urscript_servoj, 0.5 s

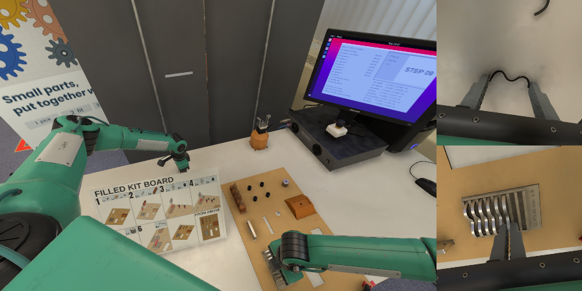R joints 69 26 -120 114 -128 65 149, 371 -75 817, 3 2 -100, -73 -68 -3, 4. L joints 68 51 -107 71 86 -52 -11, 601 451 792, 1 0 -100, 58 82 1, 62. Torso joints 771. Base. Camera 131 36 1566, 65 30 -70, 42 -91 0
servoj([1.2121, 0.4472, -2.0926, 1.9862, -2.2334, 1.1277, 2.6054]) # right
rq_move(245) # right
servoj([1.1889, 0.8898, -1.8751, 1.2427, 1.5039, -0.9122, -0.1984]) # left
rq_move(110) # left
set_torso([0.771])
set_base([0.000, 0.000, 0.0000])

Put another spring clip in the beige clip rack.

servoj([1.2122, 0.4475, -2.0928, 1.9875, -2.2346, 1.1283, 2.6066]) # right
rq_move(254) # right
servoj([1.2211, 0.9230, -1.8668, 1.2987, 1.4916, -0.9467, -0.1790]) # left
rq_move(119) # left
set_base([0.000, 0.000, 0.0001])
